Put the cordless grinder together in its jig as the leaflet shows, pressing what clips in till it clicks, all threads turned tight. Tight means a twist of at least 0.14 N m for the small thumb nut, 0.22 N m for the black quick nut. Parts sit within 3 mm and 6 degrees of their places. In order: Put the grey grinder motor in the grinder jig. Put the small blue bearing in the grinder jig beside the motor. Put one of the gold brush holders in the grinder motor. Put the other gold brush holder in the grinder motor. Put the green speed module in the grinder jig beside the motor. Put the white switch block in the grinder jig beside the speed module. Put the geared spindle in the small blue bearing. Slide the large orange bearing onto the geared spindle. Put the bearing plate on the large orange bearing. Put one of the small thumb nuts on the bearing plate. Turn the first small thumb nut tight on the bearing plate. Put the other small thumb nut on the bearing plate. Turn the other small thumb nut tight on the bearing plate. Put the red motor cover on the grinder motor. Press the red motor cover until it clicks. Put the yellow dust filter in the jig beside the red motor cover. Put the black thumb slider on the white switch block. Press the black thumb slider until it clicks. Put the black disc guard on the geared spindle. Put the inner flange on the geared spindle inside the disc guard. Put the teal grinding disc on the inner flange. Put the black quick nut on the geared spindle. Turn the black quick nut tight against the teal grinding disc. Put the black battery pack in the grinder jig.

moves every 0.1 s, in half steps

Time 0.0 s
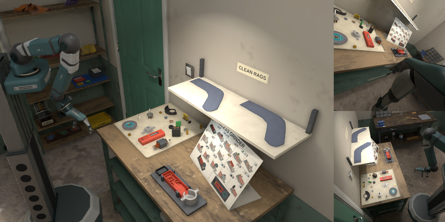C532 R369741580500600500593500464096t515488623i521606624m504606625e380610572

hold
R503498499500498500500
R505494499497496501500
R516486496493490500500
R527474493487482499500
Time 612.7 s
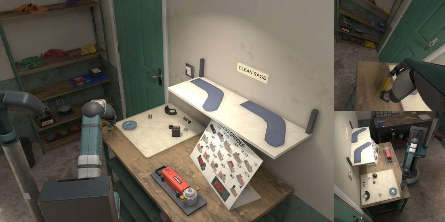C532 R398774626486599503515500599026t515518624i515574625m507543568e408675521

R511452481495494492500
R524456465489486487500
R535472451486478480500m500501497
R540486442483472478500
R543490437483470478500
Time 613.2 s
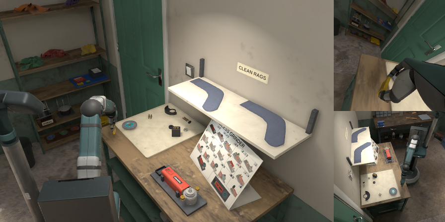C532 R405765616499600493501507600026t515518624i515574625m507544564e409668514

R544492435482470480500
R544494435482470480500
R546494436481470481500
R547494435480470483500
R548492433480468483500
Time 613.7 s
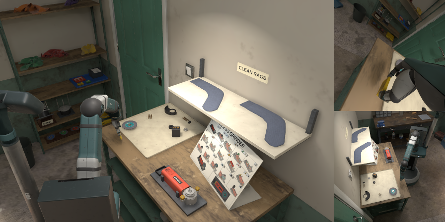C532 R417763599520596480477524594026t515518624i515574625m507545563e412662507

R548494433479468485500
R549494431479468488500
R550494432479468488500
R553492429478466489500
R553492429479466492500
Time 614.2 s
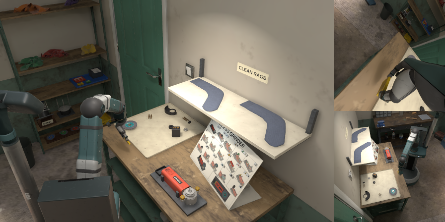C532 R430761581538588473456543578026t515518624i515574625m507545563e415657499

R552494426478466494500
R555494426477466495500
R555492426478466498500
R554492430479466499500
R553492436478466501500
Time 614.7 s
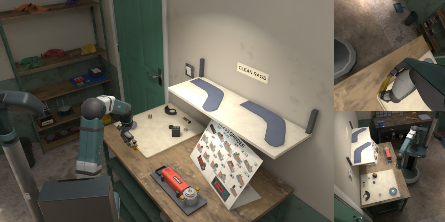C532 R443759562550581471437557552026t515518624i515574625m507545563e419654492

R551492442479466504500
R547492449480466506500
R546492455480466509500
R543492460481466512500
R541492467483466513500
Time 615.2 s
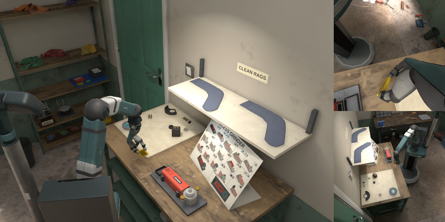C532 R455757549554580473422559520026t515518624i515574625m507545563e423654490

R539490470484466514500
R538490472485468517500
R540492473485468517500
R540492473488468521500
R540490473489468522500
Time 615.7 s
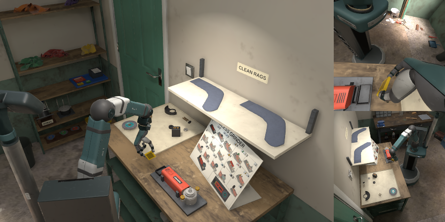C532 R465756542550584477413549492026t515518624i515574625m507545563e428655491

R538490472490470524500
R540490473492470525500
R540490473493472526500
R540490473495472527500
R542490474496474530500
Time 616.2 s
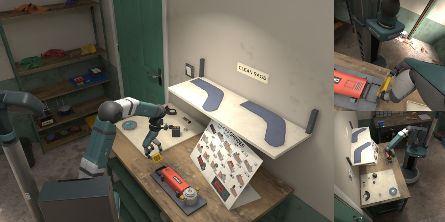C532 R476753534536592483411529465026t515518624i515574625m507545563e436658492

R542492474497474531500
R542492474500476531500
R539500474501478529500
R532510478502482527500
R522528487502488520500
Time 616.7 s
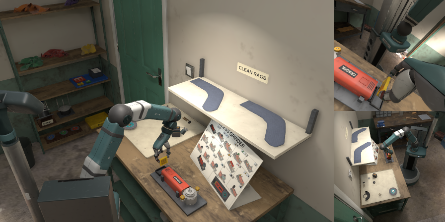C532 R486752527513599489416505446026t515518624i515574625m507545563e446663494

R510544495501494510500
R500552500
R497550501
R499538502
R500526500
